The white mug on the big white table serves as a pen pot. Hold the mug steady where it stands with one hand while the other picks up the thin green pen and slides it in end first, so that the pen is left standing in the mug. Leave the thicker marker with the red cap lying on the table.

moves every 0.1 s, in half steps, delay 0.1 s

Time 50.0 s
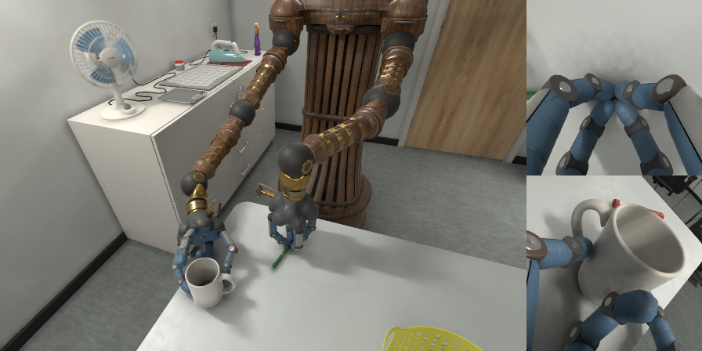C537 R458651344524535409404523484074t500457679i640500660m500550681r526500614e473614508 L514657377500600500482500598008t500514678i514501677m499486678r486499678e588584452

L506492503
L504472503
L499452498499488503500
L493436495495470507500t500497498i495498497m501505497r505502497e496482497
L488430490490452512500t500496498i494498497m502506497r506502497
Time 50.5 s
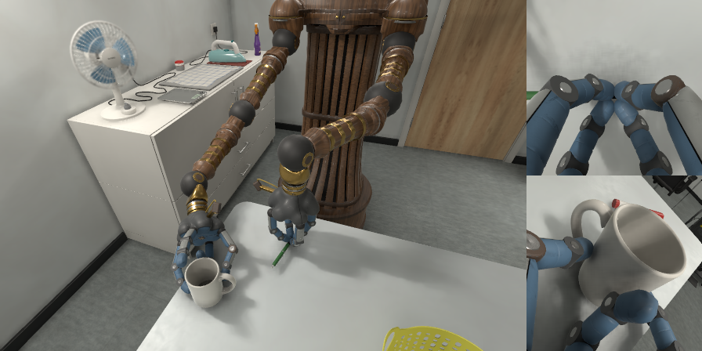C537 R458652344524535409404523484074t500457678i640500660m501550681r526500614e473614508 L512648376498600499471501596007t500513678i514501677m499487677r487500677e589581451

L483430484489442517500t500495497i493498496m502508496r507502496
L475432479490438524500t500494497i491499495m501509495r509500495
L472436477490438528500i490499494m501510494r510500494
L471442475491438530500t500494496i489499493m501511493r511500493
L470446473494438531500t500493496i488499493m501512493r512501493
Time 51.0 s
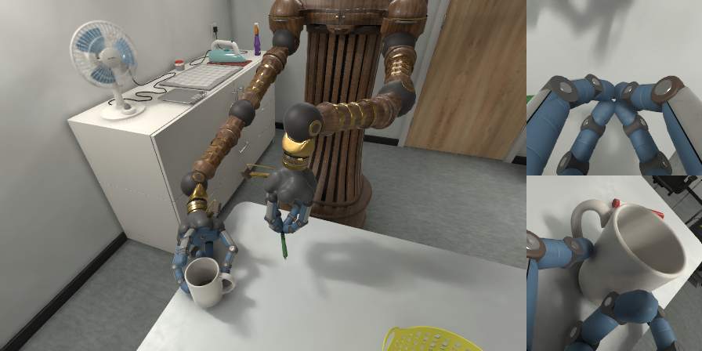C537 R458652344524535409404523484074t500457678i640500660m501550681r526500614e473614508 L505630369481597484424496564005t500512677i513501677m499487677r488499677e597580447

L469450471496440534500t500492495i487499492m501513492r513501492
L468454470497440536500i486499492m501514492r514501492e499514503
L468458470500442538500t500491495i485498491m501515491r515501491
L464460471501444540500t500490494i484498490m502516490r516501490
L468462470502446542500t500489493i483498489m502517489r517501489
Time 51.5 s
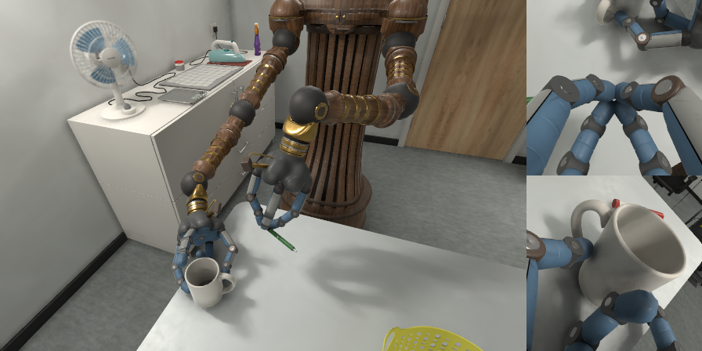C537 R458652344524535409404523484074t500457678i640500660m501550681r526500614e473614508 L494618360464587468407467514004t500512677i512502677m498488677r488499677e599582447

L466464471506448545500t500488493i482498489m502518488r518501488
L465468469508448548500i481498488m501519488r519501488
L465470469509450547500t500487492i480498487m501520487r520501487
L466472471510454549500i480498486m502521486r521502486
L466474471512456552500t500486491i479498485m502522485r522502485
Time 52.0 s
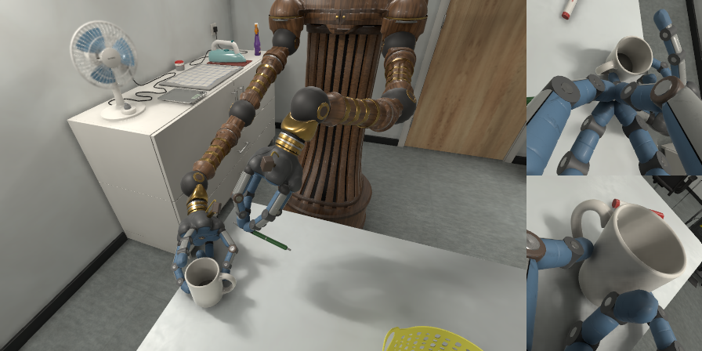C537 R458652344524535409404523484074t500457678i640500660m501550681r526500614e473614508 L484608350448572454434432469004t500511677i512502676m498488677r488498677e597587448

L466478471513458554500t500485490i478498484m502523484r523502484
L465480469516460555500
L464480471517464557500e467528520
L465486473517466557500
L467492472518468559500
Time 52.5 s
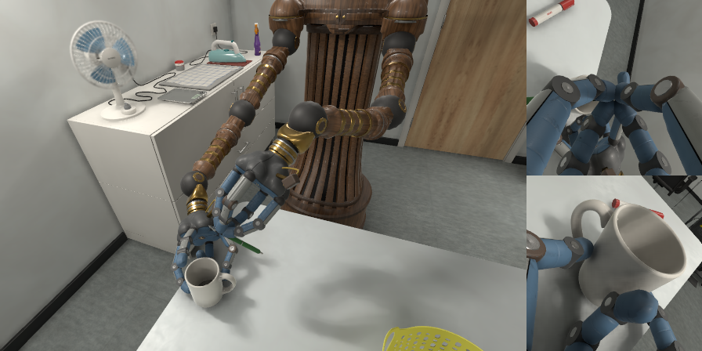C537 R458652344524535409404523484074t500457678i640500660m501550681r526500614e473614508 L473602341435550443490420441004t500511677i512502676m499488677r488498677e592594452

L468494474519472560500
L473498476519476558500
L475504479518480554500
L479508486510488544500
L486512491501494531500
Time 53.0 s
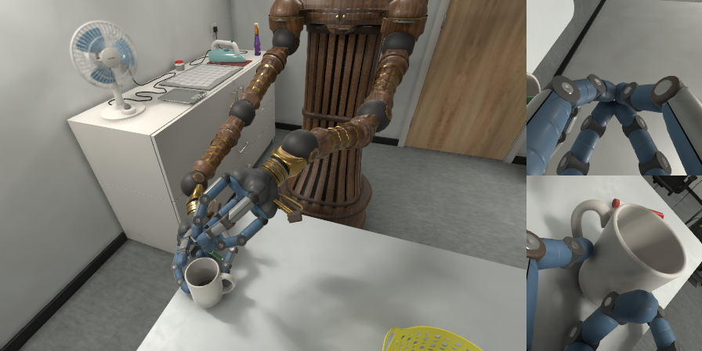C537 R458652344524535409404523484074t500457678i640500660m501550681r526500614e473614508 L465601333427526436539439431004t500511677i512502676m499488677r488498677e585598457

L495512496496496518500
hold
hold
hold
hold
hold
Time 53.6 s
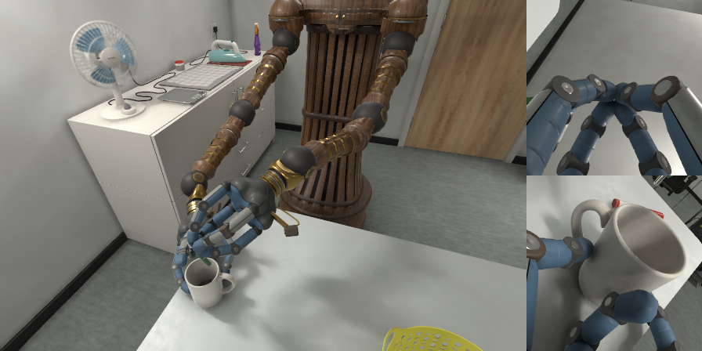C537 R458652344524535409404523484074t500457678i640500660m501550681r526500614e473614508 L464603332427519435545442432004t500511677i512502676m499488677r488498677e583600458

L503496510
hold
hold
hold
L501512506496502502500
L499528507493504504500
